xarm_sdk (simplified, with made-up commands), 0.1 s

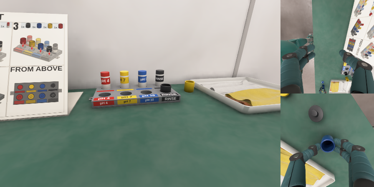R 341 -509 861, 0 -1 -100, -71 71 0, 30, tips 0 -24 145, 12 24 146, -12 23 146. L 369 249 1152, 0 1 -100, 100 -1 0, 64, tips 0 41 145, 12 -40 147, -12 -40 147. Base. Head -12 20. Camera 193 -19 1000, 92 -20 -34, -21 -98 0
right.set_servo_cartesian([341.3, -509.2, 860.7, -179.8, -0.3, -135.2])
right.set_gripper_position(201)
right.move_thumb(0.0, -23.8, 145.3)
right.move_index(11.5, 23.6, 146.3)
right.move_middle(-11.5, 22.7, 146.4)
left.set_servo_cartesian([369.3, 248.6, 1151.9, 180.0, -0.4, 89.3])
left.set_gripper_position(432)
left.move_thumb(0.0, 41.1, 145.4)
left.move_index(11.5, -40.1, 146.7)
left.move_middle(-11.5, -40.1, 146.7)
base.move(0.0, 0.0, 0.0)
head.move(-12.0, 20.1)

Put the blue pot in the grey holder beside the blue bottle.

right.set_servo_cartesian([341.3, -509.3, 860.9, -179.9, -0.3, -135.1])
right.set_gripper_position(102)
right.move_thumb(0.0, -12.9, 141.8)
right.move_index(11.5, 15.4, 143.9)
right.move_middle(-11.5, 14.7, 144.0)
left.set_gripper_position(437)
left.move_thumb(0.0, 41.3, 145.4)
left.move_index(11.5, -40.5, 146.9)
left.move_middle(-11.5, -40.6, 147.0)
base.move(0.1, 0.2, 0.0)
